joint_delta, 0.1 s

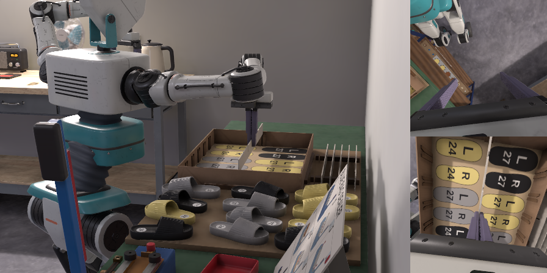R joints 126 80 -119 120 -82 93 11, 359 -373 95, 0 0 -100, 47 -88 0, 2. L joints -28 131 49 106 128 -91 43, 393 272 250, 0 0 -100, 0 100 0, 128. Torso joints 299. Base. Camera -1180 -1549 626, 72 65 -26, 66 -75 -1

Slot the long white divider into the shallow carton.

R478506491507479476501498 B500500500
